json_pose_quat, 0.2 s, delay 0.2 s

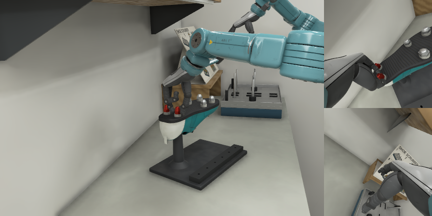R 532 -196 353, 0 0 -100, 100 0 0, 96, tips 15 -12 123, 21 106 124, 4 106 125. L 581 347 210, -1 1 -100, -100 8 1, 9, tips 16 -30 124, 15 -64 125, 6 -44 66. Base. Camera 197 1125 470, 47 -84 -28, -88 -48 -5
{"right": {"position": [0.532, -0.196, 0.353], "rotation": [0.000, -0.707, -0.707, 0.000], "gripper": 0.096, "thumb": [0.015, -0.012, 0.123], "index": [0.021, 0.106, 0.124], "middle": [0.004, 0.106, 0.125]}, "left": {"position": [0.581, 0.347, 0.210], "rotation": [0.002, 0.678, -0.735, -0.005], "gripper": 0.009, "thumb": [0.016, -0.030, 0.124], "index": [0.015, -0.064, 0.125], "middle": [0.006, -0.044, 0.066]}, "base": [0.000, 0.000, 0.000]}

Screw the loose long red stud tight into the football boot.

{"left": {"position": [0.582, 0.347, 0.210], "rotation": [0.003, 0.928, -0.373, -0.002], "gripper": 0.011, "thumb": [0.016, -0.028, 0.124], "index": [0.015, -0.065, 0.125], "middle": [0.006, -0.044, 0.068]}}
